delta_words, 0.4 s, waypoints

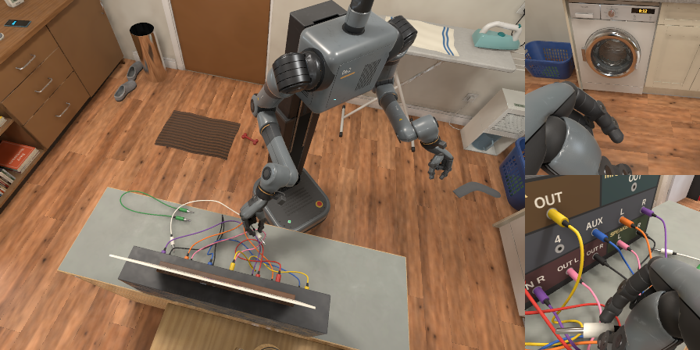R 22 949 355, 22 87 -45, -96 13 -24, 0, tips 16 35 123, 24 58 125, 6 45 63, -14 43 56. L 727 909 579, -1 83 -56, -97 -14 -19, 12, tips 17 -27 123, 25 -66 125, 6 -44 75, -13 -40 67. Base. Camera 1076, 4 85 52, 100 -5 0

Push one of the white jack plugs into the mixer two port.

R right 59 up 1 near 37 cw 15t503513496i499487495m500500500r500500500 L right 0t500501500i500500500m500500499r500500500 B500500500
